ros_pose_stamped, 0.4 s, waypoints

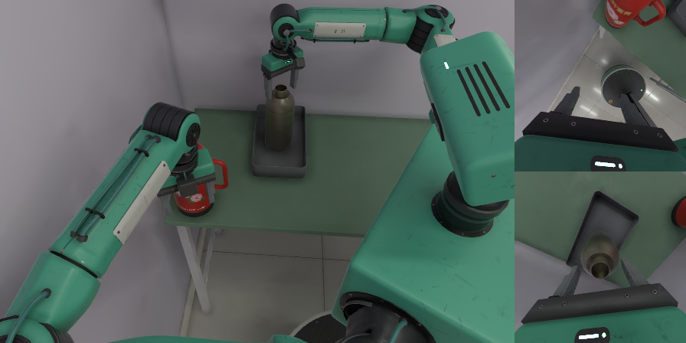R 582 -384 237, 0 1 -100, 36 93 1, 80. L 491 111 312, 0 0 -100, -56 -83 0, 77. Base. Camera 113 408 957, 37 -53 -77, -82 -57 -1
right_pose: {position: {x: 0.5825, y: -0.3839, z: 0.2374}, orientation: {x: -0.183, y: -0.983, z: -0.003, w: 0.000}}
right_gripper: {position: 0.0795}
left_pose: {position: {x: 0.4907, y: 0.1109, z: 0.3124}, orientation: {x: 0.957, y: -0.292, z: 0.001, w: 0.001}}
left_gripper: {position: 0.0765}
base: {forward: 0.0000, left: 0.0000, turn_left: 0.000}

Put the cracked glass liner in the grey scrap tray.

right_pose: {position: {x: 0.5787, y: -0.3833, z: 0.2654}, orientation: {x: -0.183, y: -0.983, z: -0.003, w: 0.000}}
left_pose: {position: {x: 0.4908, y: 0.1108, z: 0.3124}, orientation: {x: 0.957, y: -0.292, z: 0.001, w: 0.000}}
